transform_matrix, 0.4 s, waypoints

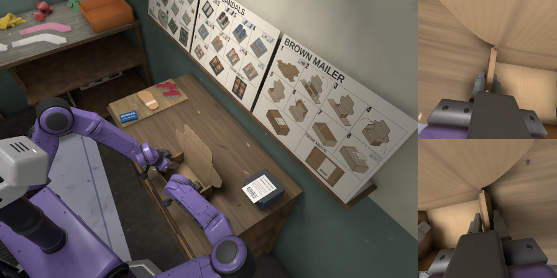R 489 -109 862, 45 -3 -89, -27 -96 -11, 28. L 543 84 845, 54 -12 -83, -27 -96 -4, 14. Base. Camera 110 -479 1884, 48 40 -78, 63 -78 -1
right matrix: 0.854 -0.269 0.446 0.489 -0.287 -0.957 -0.026 -0.109 0.434 -0.106 -0.895 0.862; gripper: 0.028
left matrix: 0.799 -0.267 0.540 0.543 -0.242 -0.963 -0.117 0.084 0.551 -0.038 -0.834 0.845; gripper: 0.014
base: 0.000 0.000 0.000

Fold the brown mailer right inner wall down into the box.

right matrix: 0.810 -0.269 0.521 0.491 -0.191 -0.961 -0.200 -0.117 0.554 0.063 -0.830 0.856; gripper: 0.021
left matrix: 0.791 -0.265 0.552 0.546 -0.251 -0.963 -0.102 0.083 0.558 -0.058 -0.828 0.840; gripper: 0.010
